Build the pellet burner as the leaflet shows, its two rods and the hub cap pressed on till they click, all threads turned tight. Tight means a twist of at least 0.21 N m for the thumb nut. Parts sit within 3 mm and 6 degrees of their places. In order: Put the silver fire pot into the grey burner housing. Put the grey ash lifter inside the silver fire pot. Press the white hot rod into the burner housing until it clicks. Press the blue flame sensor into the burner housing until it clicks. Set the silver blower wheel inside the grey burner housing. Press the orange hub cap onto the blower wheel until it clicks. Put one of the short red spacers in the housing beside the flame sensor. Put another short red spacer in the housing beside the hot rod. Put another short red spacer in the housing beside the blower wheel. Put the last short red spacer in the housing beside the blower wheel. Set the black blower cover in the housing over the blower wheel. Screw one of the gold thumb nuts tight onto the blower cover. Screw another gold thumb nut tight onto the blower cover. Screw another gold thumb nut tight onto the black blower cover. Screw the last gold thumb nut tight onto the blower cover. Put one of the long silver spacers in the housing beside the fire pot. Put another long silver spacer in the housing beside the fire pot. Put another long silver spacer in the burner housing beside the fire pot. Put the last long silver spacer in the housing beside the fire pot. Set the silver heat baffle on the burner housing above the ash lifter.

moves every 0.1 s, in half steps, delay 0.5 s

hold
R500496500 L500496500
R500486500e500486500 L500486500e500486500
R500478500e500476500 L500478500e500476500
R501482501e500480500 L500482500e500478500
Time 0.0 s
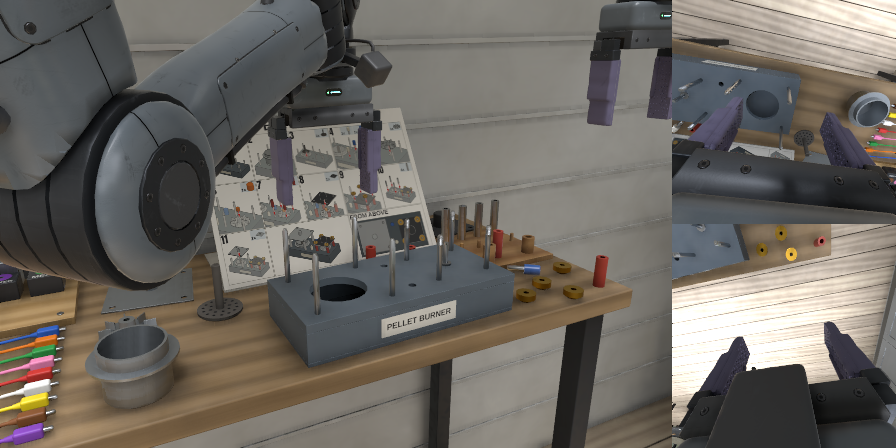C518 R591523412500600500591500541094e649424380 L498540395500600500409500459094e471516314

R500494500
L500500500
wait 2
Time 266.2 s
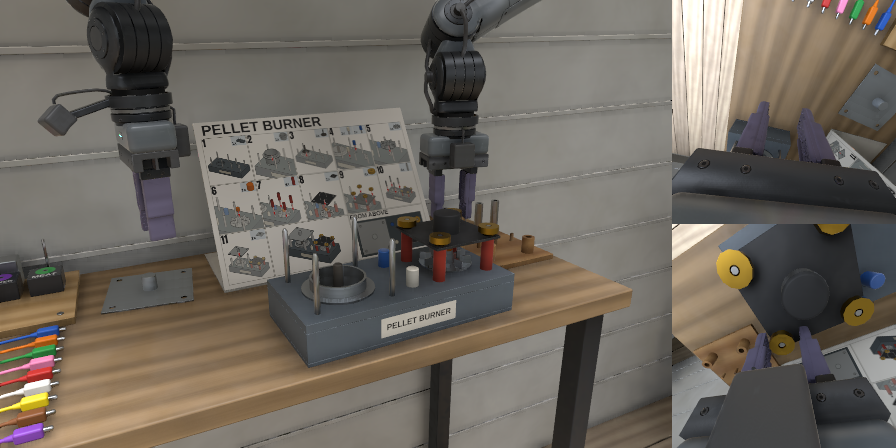C518 R545564450500600500404500473037e605462477 L446550396500600500449500586036e392444360

R501500499500384500500
R500500500500384500500
R500500500500384500500e491490503
R500500500500382500482
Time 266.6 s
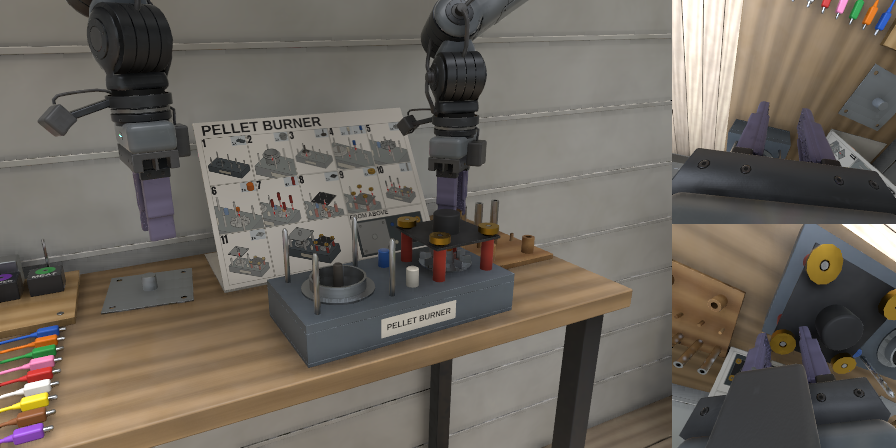C518 R545565450500600500450500413037e602457479 L446550395500600500449500586036e392444360

R500500500500384500500
R499498501500396500500
R500500500500438500500
R501500499500480500500
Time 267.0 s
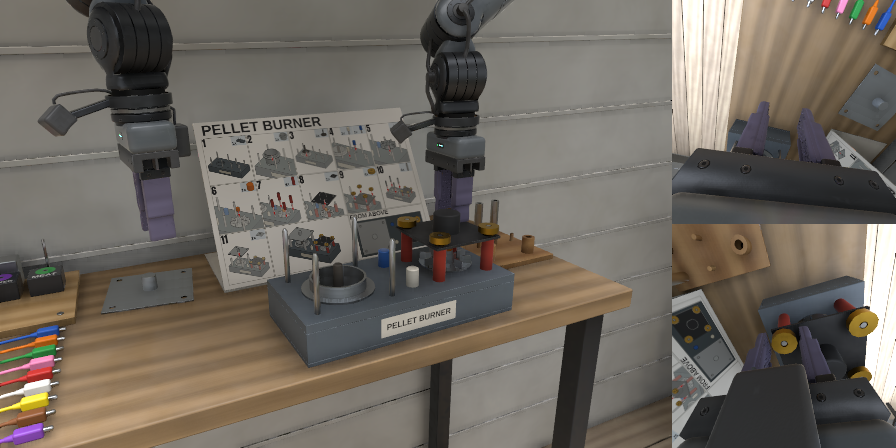C518 R545564450500600500545500411037e598452481 L446550395500600500449500586036e392444360

hold
R497500500500500500500
hold
hold
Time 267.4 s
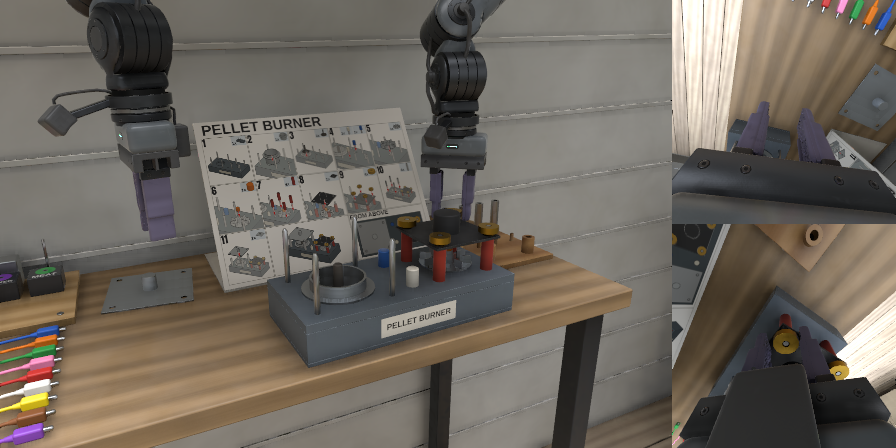C518 R545564450500600500597501476037e595449482 L446550395500600500449500586036e392444360

R494500500500548500500
R494500500500594500500
R494500500500612500500
R496500501501614501500
R497500500500614503500
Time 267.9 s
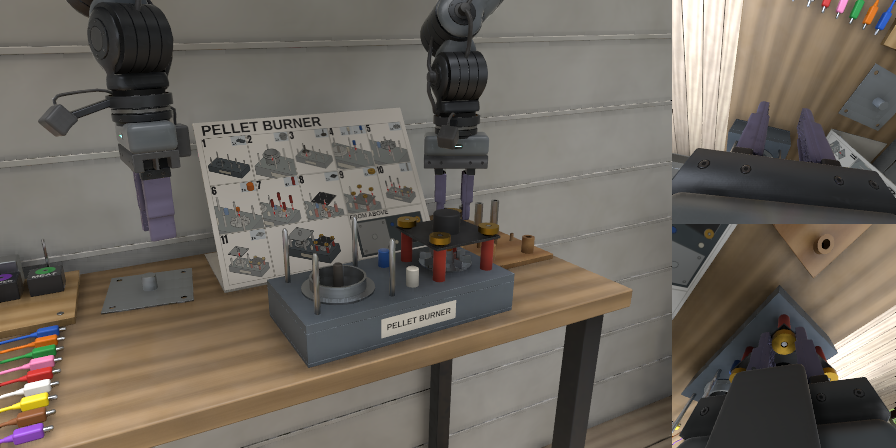C518 R546564450500600500599500485029e594448482 L446550395500600500449500586036e392444360

R497500500500614503500
R497500500501614501500e514520492
R497500500500614500500
R497500500500614500500
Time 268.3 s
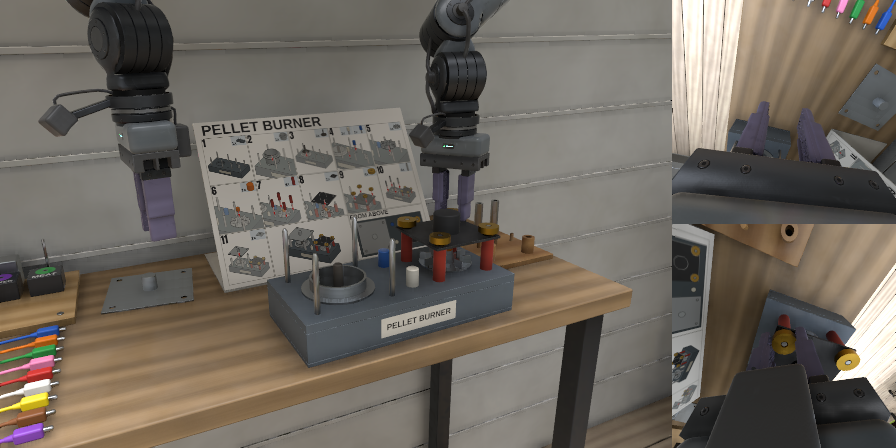C518 R545564450501600500576499435029e597452481 L447550396500600500449500586036e392444360

R497500500500614500500
R499500499500614500500
R499500496500614500500e512518492
R499500496500612500500
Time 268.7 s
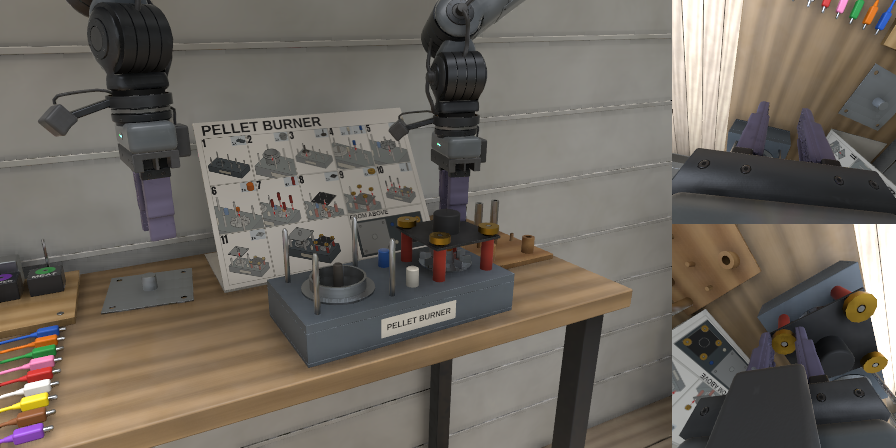C518 R545565450500600500502500400029e602457479 L446550395500600500449500586036e392444360

R499500496500612500500
R497500494500612500500
R496500496500614500500e507516490
R495500494500614500500
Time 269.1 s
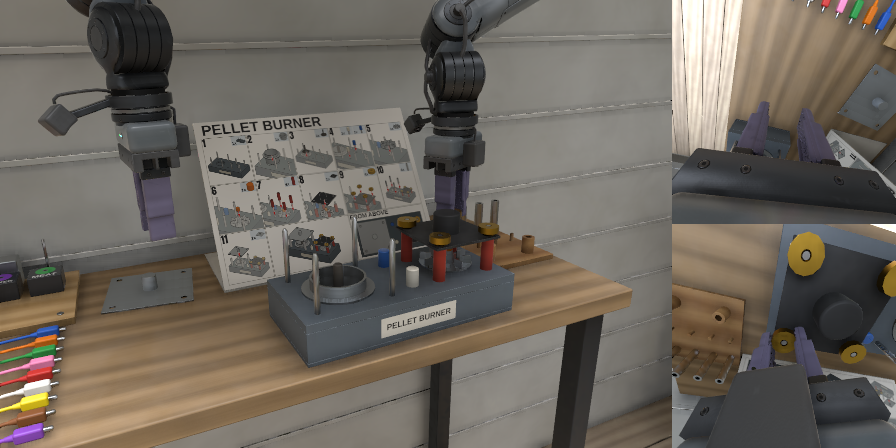C518 R545564450500600500426500433027e605462477 L446550396500600500449500586036e392444360

R495500494499614501500
R493500496500612503500
R493500496500612503500e505514490
R492500497500614503500e506512492
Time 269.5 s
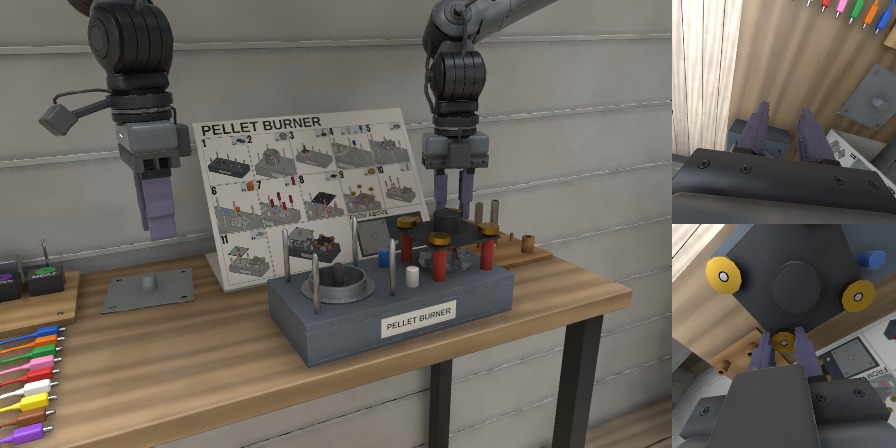C518 R546565450501600500400501501027e608466475 L446550396500600500449500586036e392444360

R492500497500614503500e507514490
R490500498501612501490e503510494
R492500500501614501500e499500501
R492500500501614501500
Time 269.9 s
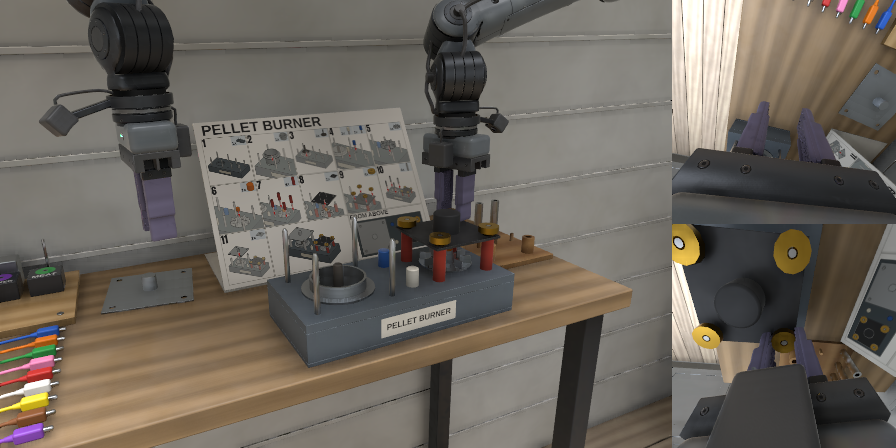C518 R546565450501600500443501582027e610470472 L447550396500600500449500586036e392444360

R493500501501606501500
R496500498500568503490
R497500497500528503500
hold
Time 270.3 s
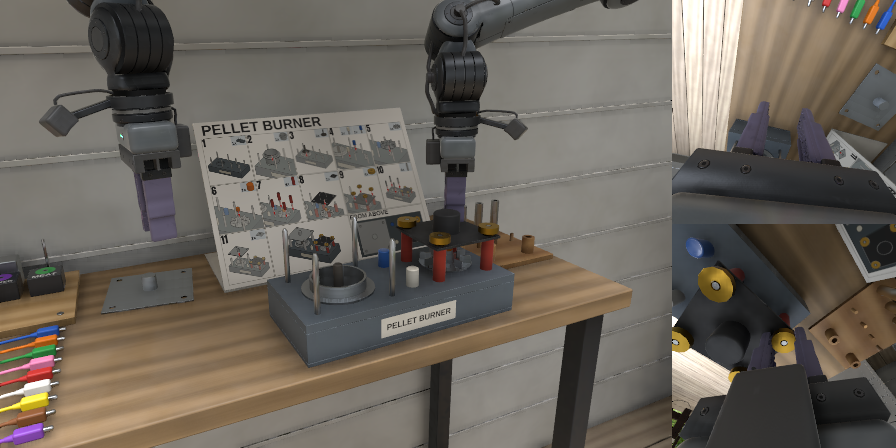C518 R546565450501600499524500597027e612472471 L447550395500600500449500586036e392444360

hold
hold
hold
R497500497500544500500e499502499
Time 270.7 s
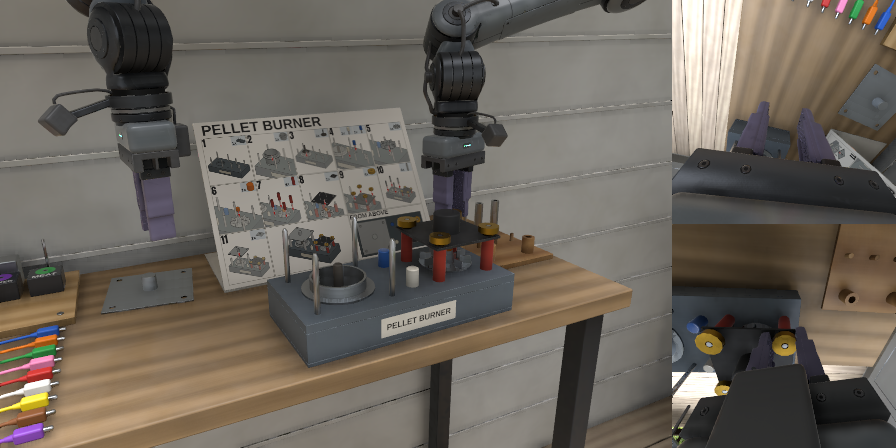C518 R545565450500600500580500560029e612474470 L446550396500600500449500586036e392444360

R499502496500580500500
R497502494499560501500
R496500496
hold
hold
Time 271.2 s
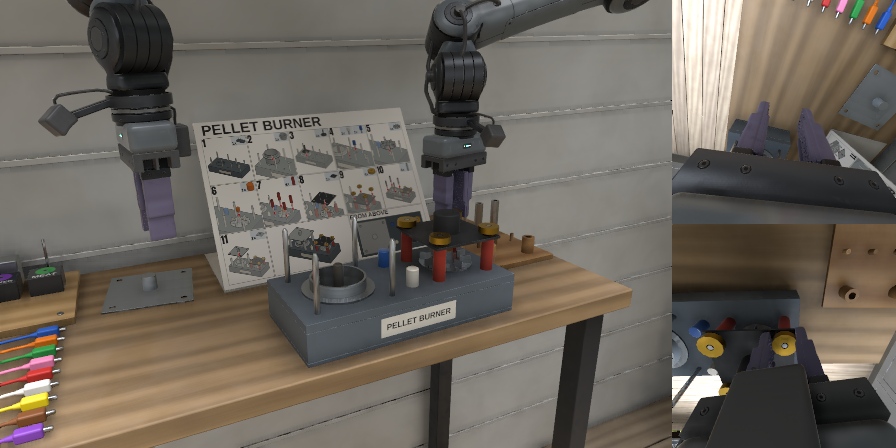C518 R545565450500600500582500557029e613474470 L446550396500600500449500586036e392444360

R499500499500500500500
hold
hold
hold
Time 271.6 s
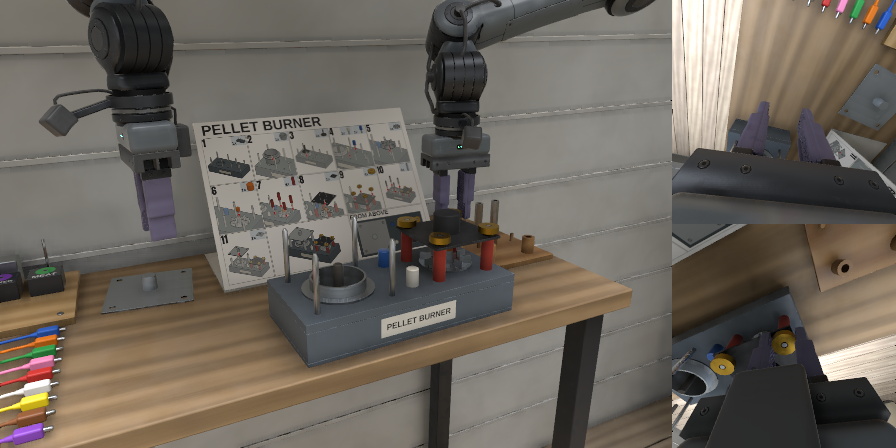C518 R545565450500600500597500522028e613475469 L447550396500600500449500586036e392444360

R500500500500500500500
hold
hold
hold
R500500500500502500516
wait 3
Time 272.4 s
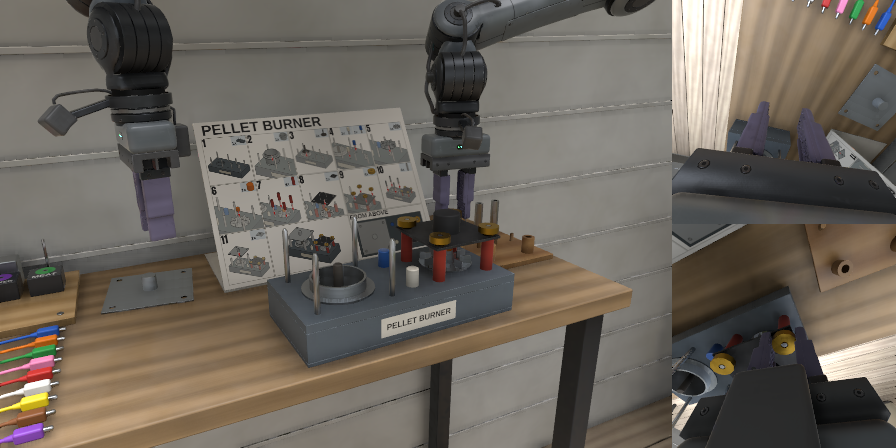C518 R546565450500600500597500523028e613475469 L446550395500600500449500586036e392444360

hold
R500500500500500500500
R500500500500498500500
R499498499499488501500
R496496498499474501500
R497494500500458500500
R499492499500450500500e490480515
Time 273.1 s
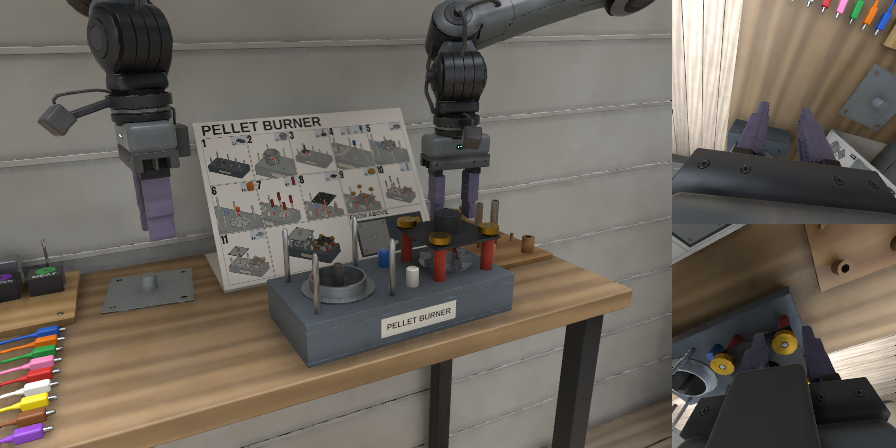C518 R545565450500600500597500523044e613475469 L446550395500600500449500586036e392444360

R501494499500458500500e488472519
R500490500500470500500
R500472500500484500500e492472515
R503456509500492500486e494454522
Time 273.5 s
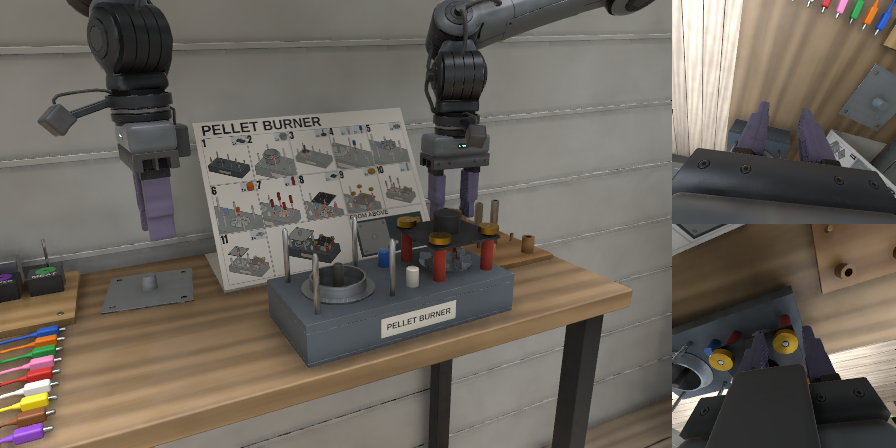C518 R545564450499600500595501532044e613474469 L446550395500600500449500586036e392444360

R504460543500482500500
R511478572499468499500
R514496594499460499500
R514510602500456500500
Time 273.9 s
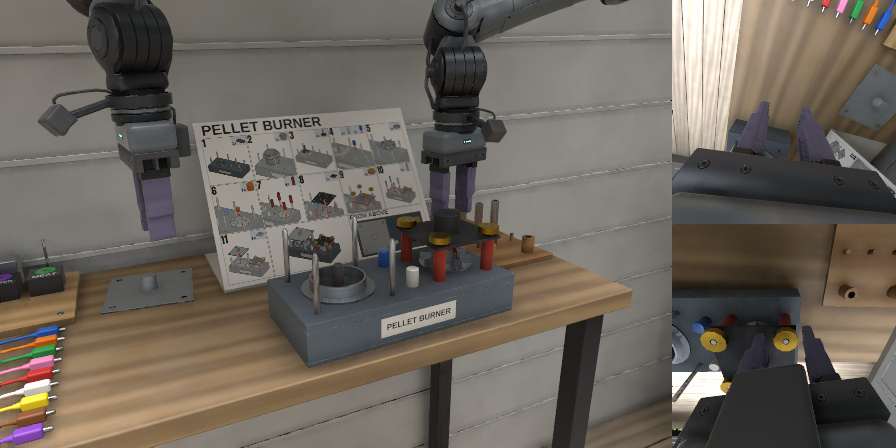C518 R545562450499600500580500560044e611470472 L446550396500600500449500586036e392444360

R515516604501454501500
R517518602500456500500
R515518601500456500500e491484508
R512522588501460501500e484488509
